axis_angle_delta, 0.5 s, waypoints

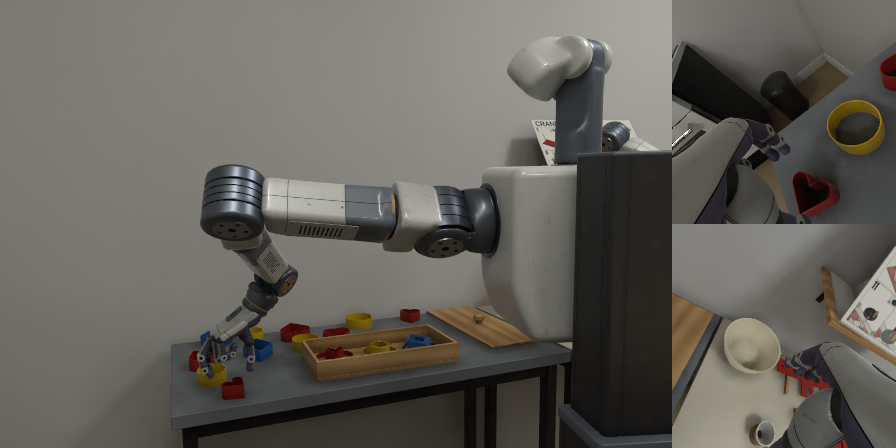R 556 -285 1141, 0 0 -100, 100 0 0, 96, tips 15 -12 123, 21 106 124, 4 106 125, -13 107 122, -28 104 102. L 284 622 865, 0 0 -100, 22 -97 0, 67, tips 15 -6 125, 24 -88 126, 6 -88 125, -10 -40 66, -21 -39 59. Base. Camera -766 446 1281, 99 -5 -11, -6 -100 -3

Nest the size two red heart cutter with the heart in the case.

right position: 0.0 0.0 0.0
left position: 0.0 -0.2 -3.4; rotation: 0.31 0.70 -0.64 0.1; gripper: 4.9; thumb: 0.0 -0.8 -0.1; index: 0.0 0.9 -0.1; middle: 0.0 1.0 0.0; ring: 0.0 0.0 -0.1; little: 0.0 0.0 0.0
base: 0.0 0.0 0.0
